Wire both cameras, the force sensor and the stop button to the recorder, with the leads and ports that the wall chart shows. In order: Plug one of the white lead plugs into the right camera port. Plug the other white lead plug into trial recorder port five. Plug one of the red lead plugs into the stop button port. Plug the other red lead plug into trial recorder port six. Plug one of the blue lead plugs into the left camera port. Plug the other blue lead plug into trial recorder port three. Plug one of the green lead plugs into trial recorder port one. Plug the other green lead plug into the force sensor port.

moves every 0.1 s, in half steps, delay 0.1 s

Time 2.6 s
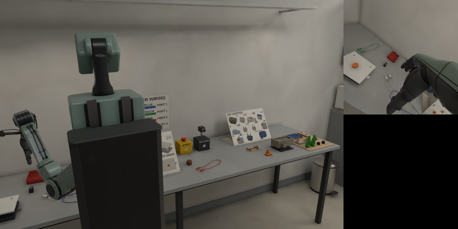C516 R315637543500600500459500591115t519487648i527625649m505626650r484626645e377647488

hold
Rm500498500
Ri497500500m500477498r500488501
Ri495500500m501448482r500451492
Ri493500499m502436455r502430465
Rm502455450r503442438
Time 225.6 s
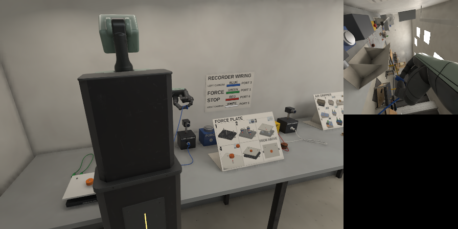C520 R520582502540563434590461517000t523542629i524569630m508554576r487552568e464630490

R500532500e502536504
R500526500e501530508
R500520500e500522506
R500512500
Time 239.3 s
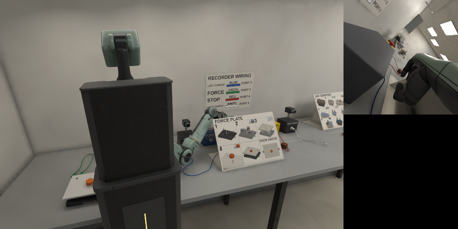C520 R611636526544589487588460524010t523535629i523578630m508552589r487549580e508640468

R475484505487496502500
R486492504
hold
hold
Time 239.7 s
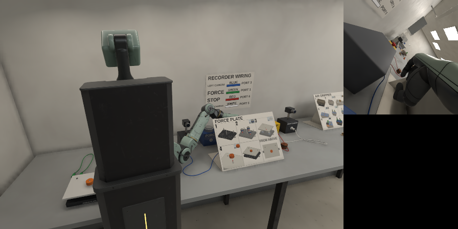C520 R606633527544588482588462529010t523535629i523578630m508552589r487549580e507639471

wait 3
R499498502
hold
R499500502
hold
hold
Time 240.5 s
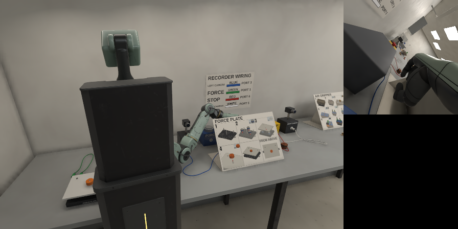C520 R606633527543588482588463529010t523535629i523578630m508552589r487549580e507639471

hold
R498496499
R498488499e500490500
R500476500e500476500
R500464500e500464500
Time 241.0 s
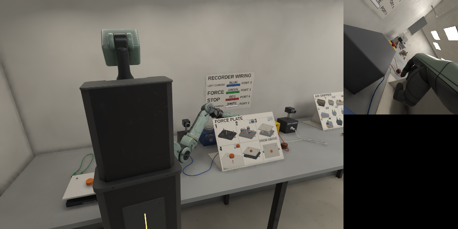C520 R606631527543588482588463529010t523535629i523578630m508552589r487549580e507638471

R500456500e500458500
R500448500e503454503
R500452500e502458501
R500458500e500460500
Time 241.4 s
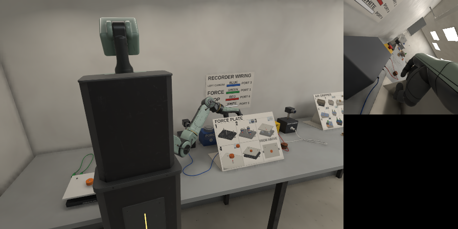C520 R606621527544588482588463529010t523535629i523578630m508552589r487549580e507629471

R500460500e500460500
R500462500e498462499
R498462499e498462499
R498460499e498460499
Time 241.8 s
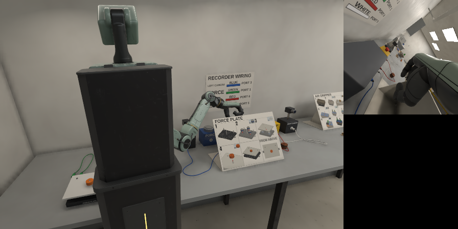C520 R606612527543588482588463529010t523535629i523578630m508552589r487549580e507620471

R500458500e500458500
R500460500e500460500
R500462500e500462500
R500462500e498462499
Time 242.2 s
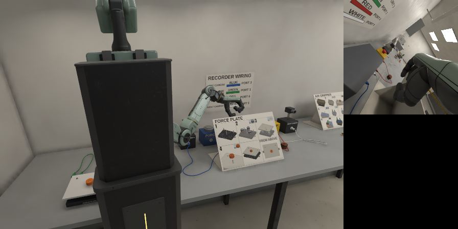C520 R606603527543588482588463529010t523535629i523578630m508552589r487549580e507611471

R500460500e500460500
R500460500e500460500
R500460500e500462500
R500466500e498464499
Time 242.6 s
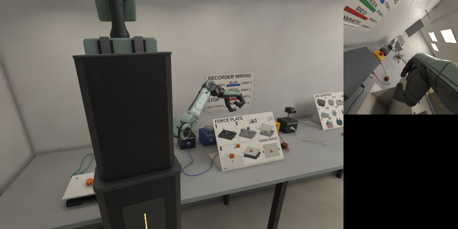C520 R606593527543588482588463529010t523535629i523578630m508552589r487549580e507601471

R498478499e495470496
R498490499
hold
hold
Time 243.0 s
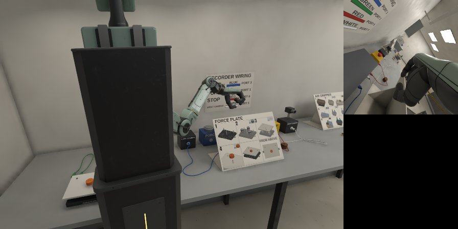C520 R606590527543588482588463529010t523535629i523578630m508552589r487549580e506597471

hold
hold
R487498499499496502500t500498500i500501500
R469500499499492504500t499495500i499505500
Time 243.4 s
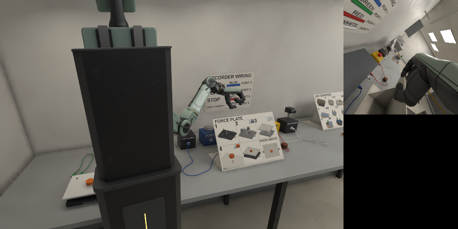C520 R606590527543588482588463530010t523535629i523578630m508552589r487549580e507597471

R444504497498486506500t500492501i499508500
R423506494496480507500t500491500i499510500
R403508493495474512500t498489505i498510505
R392510491494470513500t497489510i498509509
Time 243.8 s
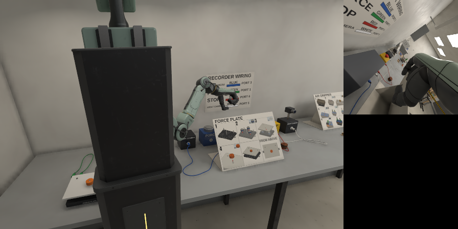C520 R592591526541590486585467541024t522526629i522588631m508552589r487549580e502602468

R386512491494468513500t496489514i498510514
R386514491492466512500t499492513i499505513
R386514491492466512500t502494509
R384514490492464512500i500502504
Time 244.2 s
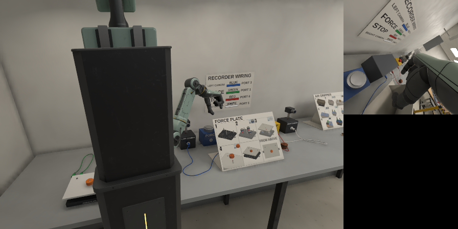C520 R567594525537592491574476563044t519512646i520599648m508552589r487549580e492611463

R384516490492464512500t503499502
R386518491492462512500
R386520491494462510500t500499500
R387524489494462510500t497500500
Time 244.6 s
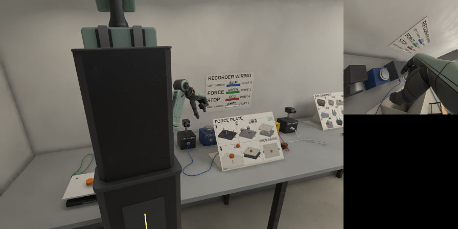C520 R541598523533594497554484582047t523511649i520601650m508552589r487549580e484617457

R387526489494462510500
R389528488492460509500
R389532488493460508500
R390536489493460508500
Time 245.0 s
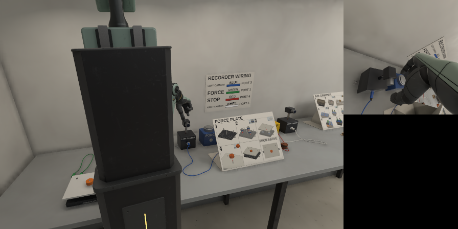C520 R516604521529596501529490595047t520511649i520601650m508552589r487549580e475622450

R390538489492460509500
R391540488492460509500
R393540486492462509500
R394540485492462509500
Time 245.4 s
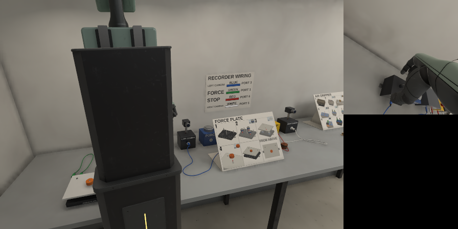C520 R492612518524597504499496600047t520511649i520601650m508552589r487549580e466627441

R394540482492460509500
R399538482491462508500
R438524489493476505500
R480508496
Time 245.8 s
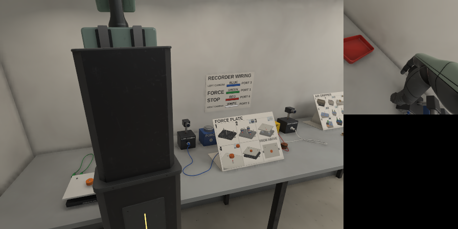C520 R469620514519598504471502596047t520511649i520601650m508552589r487549580e460629432

hold
hold
R454514489496484505500
R409528477492466506500
